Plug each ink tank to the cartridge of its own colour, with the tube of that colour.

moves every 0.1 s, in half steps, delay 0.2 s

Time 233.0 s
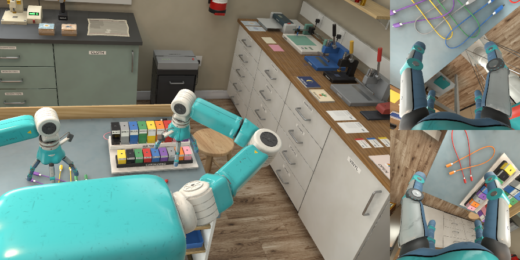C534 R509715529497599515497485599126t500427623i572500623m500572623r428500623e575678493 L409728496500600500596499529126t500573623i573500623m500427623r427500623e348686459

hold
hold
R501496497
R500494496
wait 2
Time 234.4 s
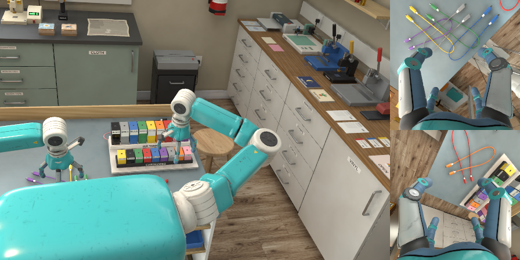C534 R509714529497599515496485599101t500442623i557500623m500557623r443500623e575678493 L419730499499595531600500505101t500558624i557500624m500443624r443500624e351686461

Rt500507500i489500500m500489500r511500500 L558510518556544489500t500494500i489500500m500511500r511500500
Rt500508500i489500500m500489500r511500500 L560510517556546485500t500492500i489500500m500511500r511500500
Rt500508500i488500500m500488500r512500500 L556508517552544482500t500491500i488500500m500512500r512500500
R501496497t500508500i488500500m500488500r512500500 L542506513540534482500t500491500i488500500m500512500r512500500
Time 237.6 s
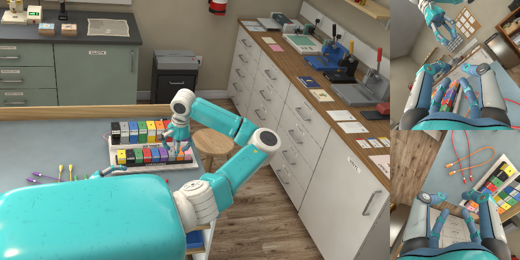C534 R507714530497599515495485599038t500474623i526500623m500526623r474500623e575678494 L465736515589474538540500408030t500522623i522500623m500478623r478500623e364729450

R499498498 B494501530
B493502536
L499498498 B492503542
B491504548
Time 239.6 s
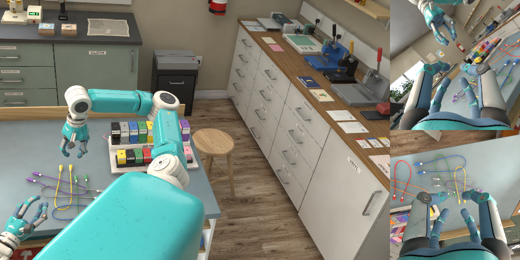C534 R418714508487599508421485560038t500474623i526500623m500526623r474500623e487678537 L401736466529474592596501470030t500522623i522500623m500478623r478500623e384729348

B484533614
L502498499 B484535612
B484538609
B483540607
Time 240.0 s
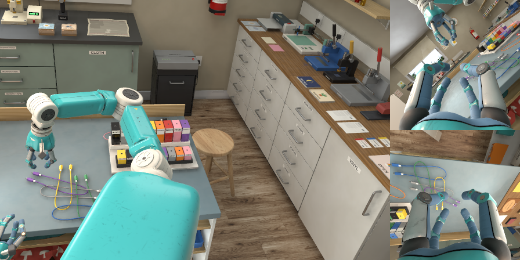C534 R393714487485599504408485535038t500474623i526500623m500526623r474500623e456678535 L389736442502474597600500498030t500522623i522500623m500478623r478500623e403729326

B483542605
B484545602
B485547598
B484549597
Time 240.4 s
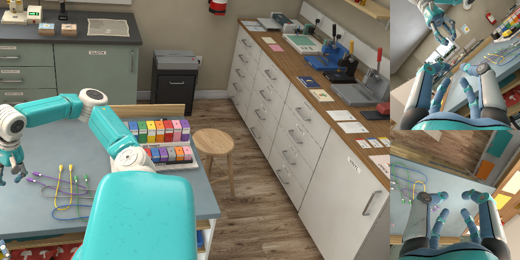C534 R379714465485599500402485514038t500474623i526500623m500526623r474500623e429678526 L385736421481474595598501520030t500522623i522500623m500478623r478500623e425729311

B485551593
B486554588
B486556582
B487557578
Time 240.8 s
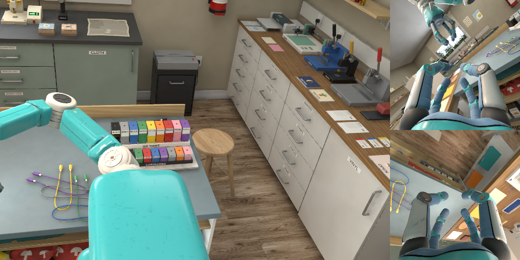C534 R371714448485599498401485497038t500474623i526500623m500526623r474500623e407678514 L384736405465474590593500536030t500522623i522500623m500478623r478500623e445729302

R504498502 B488559573
B491561568
B494562563
B496563558
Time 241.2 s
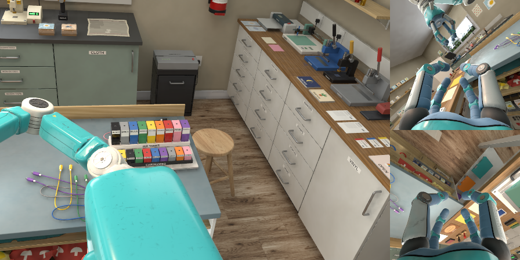C534 R368714433485599496402485484038t500474623i526500623m500526623r474500623e395678504 L387736393453474585587501549030t500522623i522500623m500478623r478500623e461729299

R500498500500502500500 B499564552
B502565546
R501498497 B505566528
L498500497 B507567496
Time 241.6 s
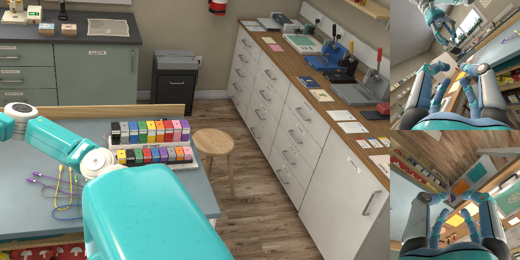C534 R365714414486599493406485470038t500474623i526500623m500526623r474500623e383678490 L390736376440474576579501562030t500522623i522500623m500478623r478500623e476729296

R499498510 L499496510 B503568480
B493568482
B479563521
B470560536
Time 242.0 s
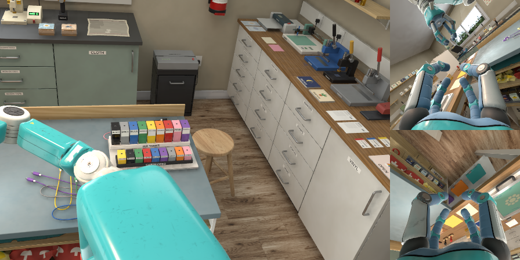C534 R370714425486599494404485477038t500474623i526500623m500526623r474500623e390678496 L392736386446474580583501556030t500522623i522500623m500478623r478500623e472729298

B462559538
R503498505 L505496504 B455558540
B449558540
B443557542
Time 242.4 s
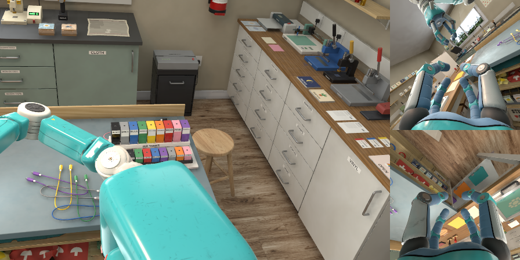C534 R385714430486599494405485474038t500474623i526500623m500526623r474500623e402678502 L409736392444474578581500558030t500522623i522500623m500478623r478500623e490729305

R502496499 B439555543
B436554544
B435554544
B436553544
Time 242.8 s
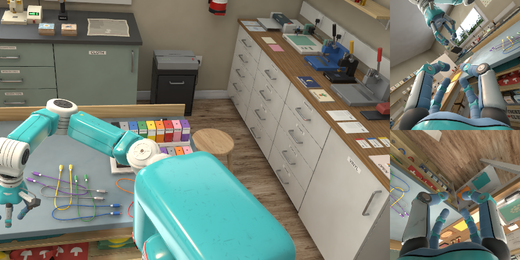C534 R405714437486599494406485470038t500474623i526500623m500526623r474500623e421678511 L430736400441474576579500562030t500522623i522500623m500478623r478500623e518729319

B439552543
B444552543
B450551541
B457551540
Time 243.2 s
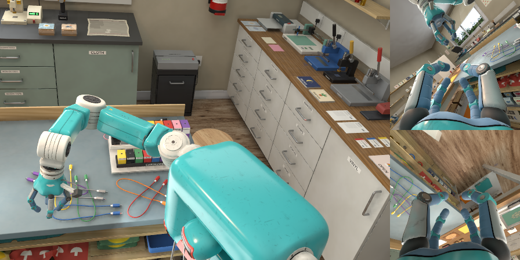C534 R427714447486599493407485466038t500474623i526500623m500526623r474500623e440678522 L453736411438474574576501565030t500522623i522500623m500478623r478500623e544729333

B465551538
R501498502 B476551536
B485551533
L497498499
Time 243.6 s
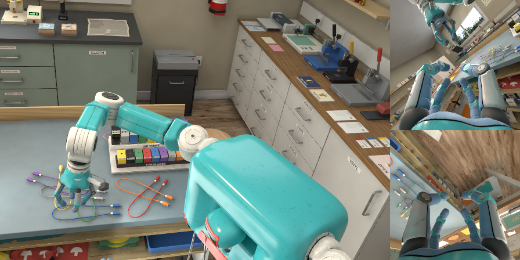C534 R440714454486599492408485464038t500474623i526500623m500526623r474500623e450678528 L467736418435474572574501567030t500522623i522500623m500478623r478500623e560729342

hold
hold
R497500499
L502496512
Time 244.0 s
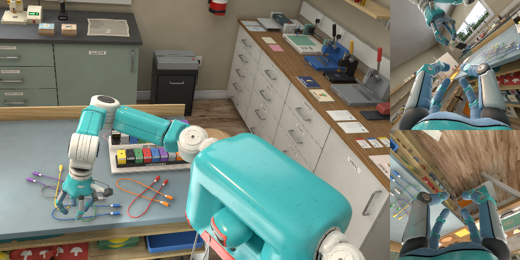C534 R440714443487599492411485457038t500474623i526500623m500526623r474500623e446678520 L470737410430474567569500572030t500522623i522500623m500478623r478500623e568729343

R506494510 L506494510
hold
hold
hold
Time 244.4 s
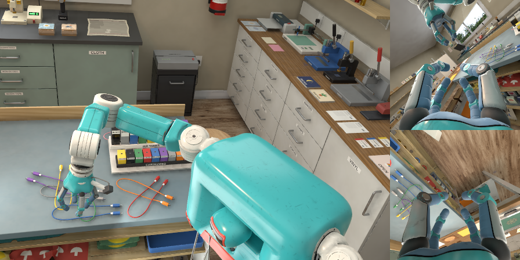C534 R440714448487599492410485460038t500474623i526500623m500526623r474500623e448678524 L469736414432474569571500570030t500522623i522500623m500478623r478500623e565729343

hold
B500500498
B498500488
B496501469
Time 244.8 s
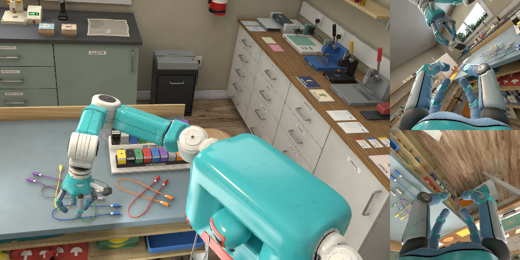C534 R440714447487599492410485459038t500474623i526500623m500526623r474500623e447678522 L470736413432474568571500571030t500522623i522500623m500478623r478500623e567729343

R499496507 B494501451
L498498505 B492499450
B490497443
R502498499 B489496436
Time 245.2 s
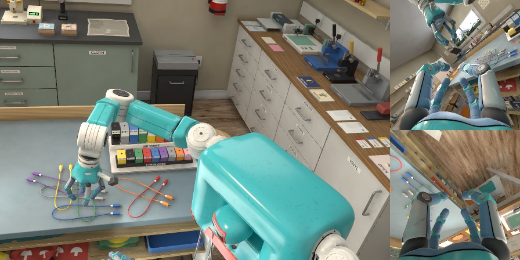C534 R445714465486599493406485470038t500474623i526500623m500526623r474500623e461678538 L470736427440474576579501562030t500522623i522500623m500478623r478500623e557729346

R502498503 L501498502 B489494435
B491492440
B493490448
B495489461
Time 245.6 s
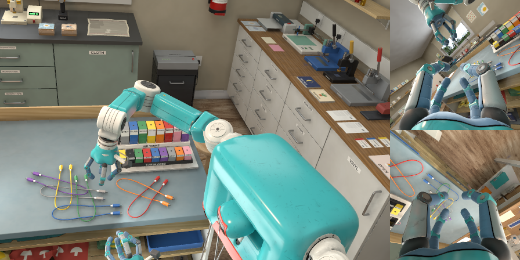C534 R455714489485599496402485487038t500474623i526500623m500526623r474500623e481678557 L472736448455474586589501547030t500522623i522500623m500478623r478500623e545729351

R499498498 L499498498 B496488479
B492487489
R501496497 L502496496 B480486492
B466487482
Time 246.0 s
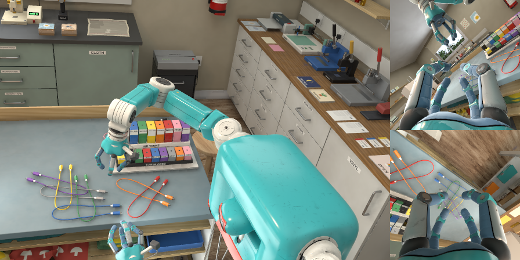C534 R457715493485599497402485490038t500474623i526500623m500526623r474500623e489678563 L473737451458474587590500544030t500522623i522500623m500478623r478500623e541729354

R513494506 L510494506 B454490468
L508494509 B446491461
B441493458
B437494456
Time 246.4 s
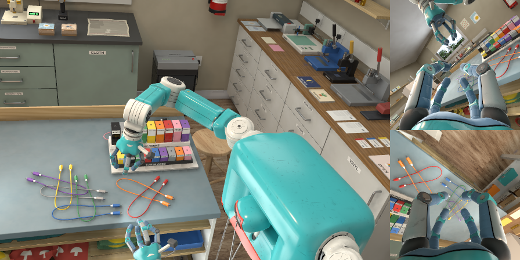C534 R474714500485599497402485491038t500474623i526500623m500526623r474500623e506678569 L490736459458474587590500543030t500522623i522500623m500478623r478500623e559729360

B438494456
B443494457
B450495458
R497498499 B461495461
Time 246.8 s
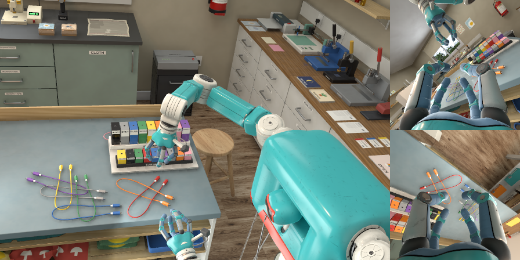C534 R504714515485599497401485496038t500474623i526500623m500526623r474500623e535678581 L518736473463474589592501539030t500522623i522500623m500478623r478500623e579729370

R497498499 B475495466
B488495470
L495500498
hold
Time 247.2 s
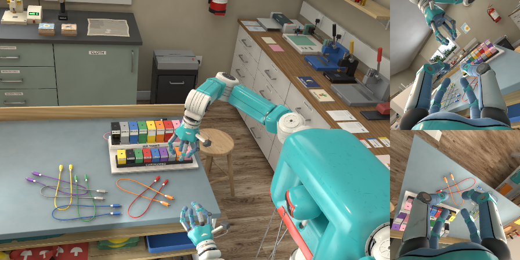C534 R515714524484599498401484501038t500474623i526500623m500526623r474500623e553678589 L527736481467474591594501534030t500522623i522500623m500478623r478500623e585729376

R502496496 L502498496
hold
hold
hold
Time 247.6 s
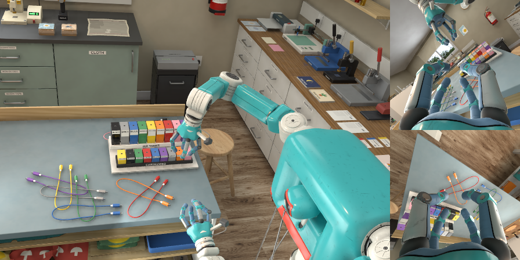C534 R516714525485599498401485502038t500474623i526500623m500526623r474500623e555678590 L527736482469474591595501533030t500522623i522500623m500478623r478500623e583729376

hold
hold
R503498501
B500500500
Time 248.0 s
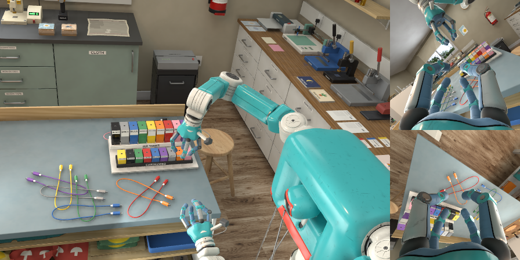C534 R515714525485599498401485502038t500474623i526500623m500526623r474500623e555678590 L527736482469474591595500533030t500522623i522500623m500478623r478500623e583729376

R498514504502496495500
R492534509503492489500
R483562514503486485500
R479584519504480482500
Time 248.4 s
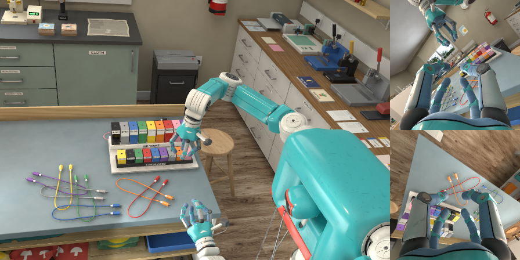C534 R515718526489599499401489499038t500474623i526500623m500526623r474500623e554680589 L527736482469474591595500533030t500522623i522500623m500478623r478500623e583729376

R477598520503476485500
R475602521501476490500
R476604523501476497500
R476602523500476500500
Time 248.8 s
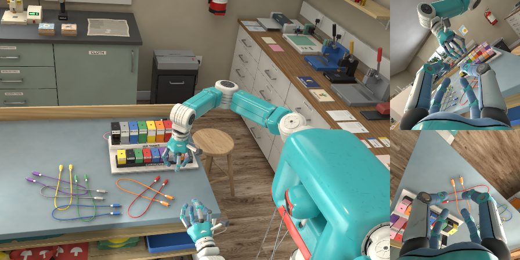C534 R509742531501600500402501481038t500474623i526500623m500526623r474500623e553690588 L527736482469474591595500533030t500522623i522500623m500478623r478500623e583729376

R480590521498478501500
R480578518498480501500
R486556512501486502500
R492538509501490502500
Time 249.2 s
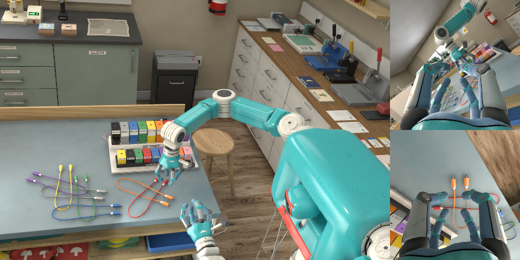C534 R504761535501600500406500465038t500474623i526500623m500526623r474500623e554699588 L527736482469474591595500533030t500522623i522500623m500478623r478500623e583729376

R496518505
hold
R502496499500500500500
hold
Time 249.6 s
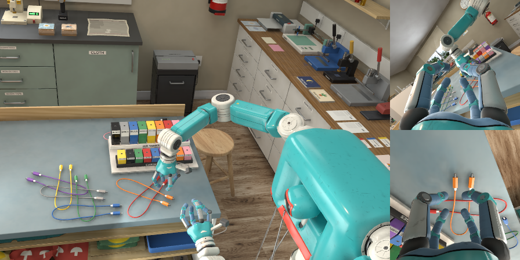C534 R503765536500600500407500462038t500474623i526500623m500526623r474500623e554701587 L527736482469474591595500533030t500522623i522500623m500478623r478500623e583729376

hold
hold
R504512500502498508500
R507530496506498515500
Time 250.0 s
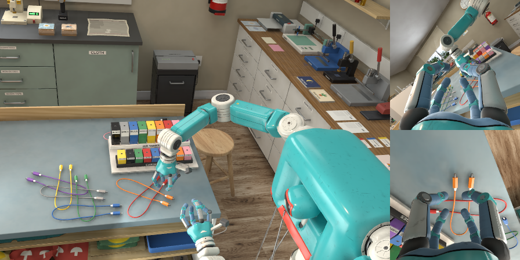C534 R503765536500600500407500462038t500474623i526500623m500526623r474500623e554701587 L527736482469474591595500533030t500522623i522500623m500478623r478500623e583729376

R508546498505498513500
R503554498502498508500e502520496
R503546501
R503528501501500502500
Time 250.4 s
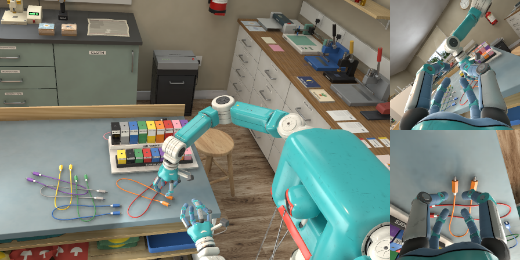C534 R504776535491600503408493460038t500474623i526500623m500526623r474500623e555705587 L527736482469474591595500533030t500522623i522500623m500478623r478500623e583729376

R503514501
hold
hold
hold
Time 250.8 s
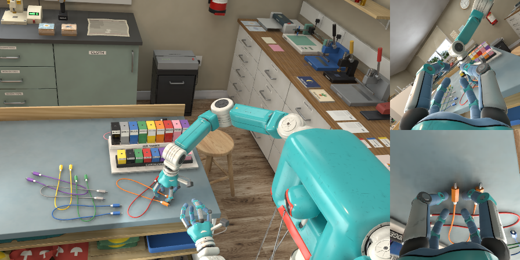C534 R504779535491600504408493460038t500474623i526500623m500526623r474500623e555707586 L527736482469474591595500533030t500522623i522500623m500478623r478500623e583729376

hold
R502502499
R500504500
hold
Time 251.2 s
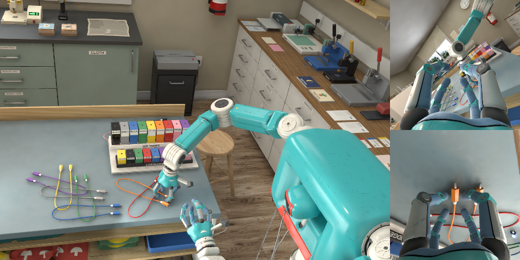C534 R504779535491600503408493460038t500474623i525500623m500526623r474500623e555707586 L527736482469474591595500533030t500522623i522500623m500478623r478500623e583729376

R501504502
hold
hold
R499502503t500500501
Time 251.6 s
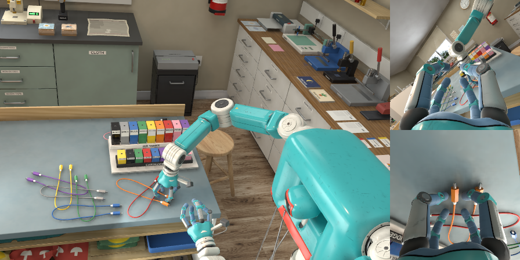C534 R504779535491600503408493460038t500474623i525500623m500526623r474500623e555707586 L527736482469474591595500533030t500522623i522500623m500478623r478500623e583729376

R498500501500502500500t500503501i497500501m500495500r505500500
Rt500511500i489500500m500488500r512500500
Rt500513500i488500500m500488500r512500500
Rt500503499i496500499m500496499r504500499
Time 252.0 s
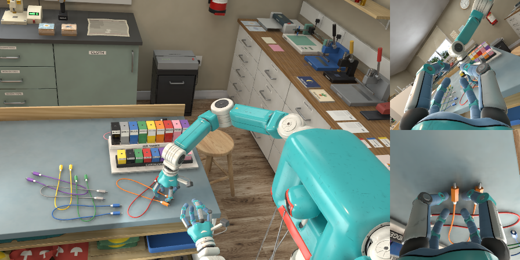C534 R503779535492600503408494461025t500481623i520500623m500519624r481500624e555707586 L527736482469474591595500533030t500522623i522500623m500478623r478500623e583729376

R501500502t500507497i490500496m500490495r510500495
Rt500510495i485500492m500486492r514500492
Rt500511494i484500492m500485492r515500492
Rt500509495m500490495r510500495
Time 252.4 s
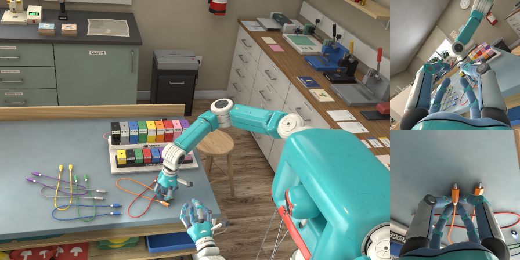C534 R503779535491600503408493461011t500486622i515500622m500510620r490500620e555707586 L527736482469474591595500533030t500522623i522500623m500478623r478500623e583729376

hold
hold
R501476502
R502452499500502500500
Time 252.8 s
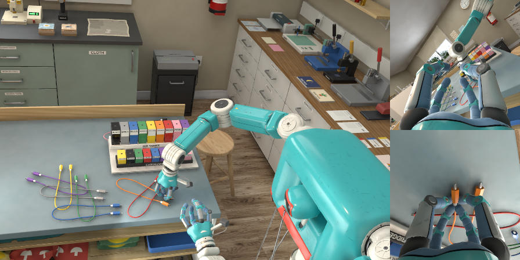C534 R503779536491600503408493461009t500486622i515500622m500508620r491500620e555707586 L527736482469474591595500533030t500522623i522500623m500478623r478500623e583729376

R502424496500508500500
R506404494497516499500 L502496503
R513392490495530496500 L496492521
R517388486494546494500 L486486545
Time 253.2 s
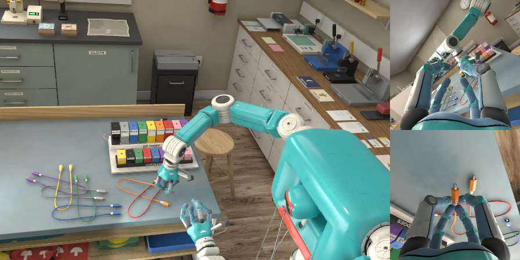C534 R504765535492600503406493467009t500486622i515500622m500508620r491500620e555700588 L527736482469474591595500533030t500522623i522500623m500478623r478500623e583729376

R518388483497556495500 L476476576
R517390486500560496500 L469472596
R516392496510560501500 L468470598
R515396505521560509500e481444483 L472472589
